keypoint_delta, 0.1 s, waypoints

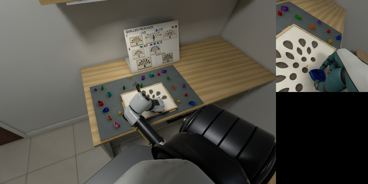R 95 658 382, -6 98 16, 93 0 36, 16, tips 15 25 124, 15 67 125, 6 44 68, -10 41 61, -21 40 55. Base. Head -40 52. Camera 700, 1 80 60, 100 -1 0

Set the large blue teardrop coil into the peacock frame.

R501505499513501506486501495t500504499i501496499m500500501r500499501l500500500 B500500500 E502500
